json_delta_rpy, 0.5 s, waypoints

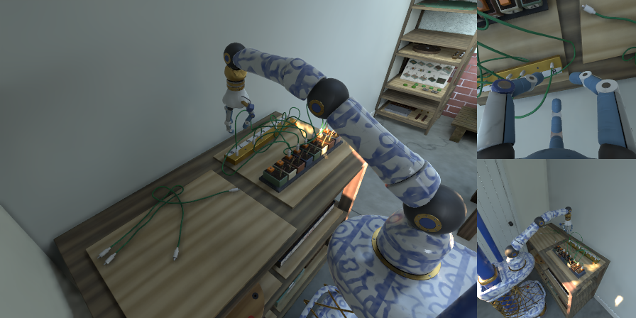R 684 -6 1041, 5 0 -100, 69 72 3, 52, tips 0 -32 146, 28 16 146, -32 19 146. Base. Camera 101 562 1537, 56 -55 -63, -72 -69 -3

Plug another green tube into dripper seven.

{"arm": {"position": {"x": -56.8, "y": 88.0, "z": -33.4}, "rotation": {"roll": 2.6, "pitch": -1.0, "yaw": 5.8}, "grip": 0.35, "thumb": {"thumb_x": 0.0, "thumb_y": 0.4, "thumb_z": -0.2}, "index": {"index_x": 0.2, "index_y": 0.2, "index_z": 0.1}, "middle": {"middle_x": 3.1, "middle_y": -1.6, "middle_z": 0.3}}, "base": {"forward": 0.0, "left": 0.2, "turn_left": 0.0}}
